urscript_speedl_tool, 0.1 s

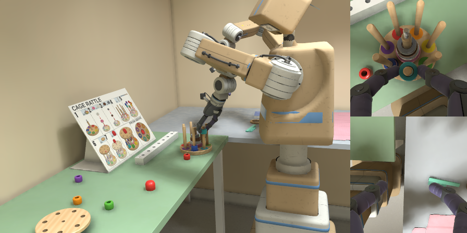R 243 294 1565, -1 100 0, 39 0 92, 60, tips 0 -39 146, 0 38 147. L 96 390 1302, -35 85 39, 74 0 67, 23, tips 0 20 145, 0 -19 146. Base. Camera 495, -2 24 97, 100 7 0

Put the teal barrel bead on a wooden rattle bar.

speedl(in_tool([0.000, 0.000, 0.000, 0.00, 0.00, 0.00]), a=5) # right
rq_move(133) # right
set_thumb([0.000, 0.000, 0.000]) # right
set_index([0.000, 0.000, 0.000]) # right
speedl(in_tool([-0.073, 0.000, 0.116, 0.00, 0.00, 0.00]), a=5) # left
rq_move(239) # left
set_thumb([0.000, 0.000, 0.000]) # left
set_index([0.000, 0.000, 0.000]) # left
set_base([0.000, 0.000, 0.00])
